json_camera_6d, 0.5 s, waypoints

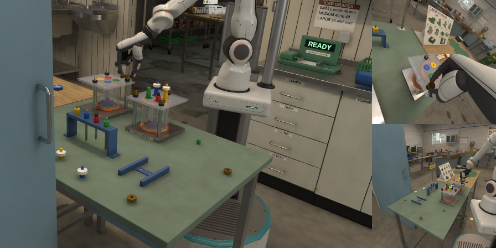R -258 -220 1637, -11 92 38, -99 -12 -1, 9, tips 16 44 177, 26 86 179, 10 63 99, -14 58 88, -31 58 79. Base. Camera 611, 11 -92 -37
{"arm": {"position": [-0.258, -0.220, 1.637], "rotation": [-0.033, 0.378, -0.925, -0.993, -0.118, -0.012], "gripper": 0.009, "thumb": [0.016, 0.044, 0.177], "index": [0.026, 0.086, 0.179], "middle": [0.010, 0.063, 0.099], "ring": [-0.014, 0.058, 0.088], "little": [-0.031, 0.058, 0.079]}, "base": [0.000, 0.000, 0.000]}

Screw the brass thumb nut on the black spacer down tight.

{"arm": {"position": [-0.258, -0.220, 1.637], "rotation": [-0.034, 0.378, -0.925, -0.993, -0.117, -0.011], "gripper": 0.018, "thumb": [0.020, 0.038, 0.176], "index": [0.023, 0.092, 0.178], "middle": [0.010, 0.063, 0.099], "ring": [-0.014, 0.058, 0.087], "little": [-0.030, 0.058, 0.080]}, "base": [0.000, 0.000, 0.000]}
